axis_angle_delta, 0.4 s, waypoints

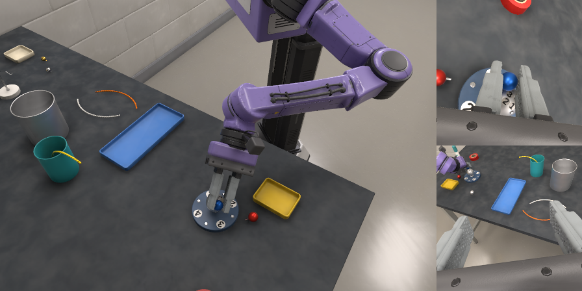R 373 -29 366, 37 82 -44, 91 -41 2, 94. L 403 639 63, 47 62 -63, 88 -35 33, 20. Camera 506 974 636, -20 -64 -75, -95 30 -1

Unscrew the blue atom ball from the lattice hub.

right position: 0.0 0.0 0.0
left position: 0.1 0.0 0.0; rotation: 0.01 0.68 0.74 17.2; gripper: 1.4
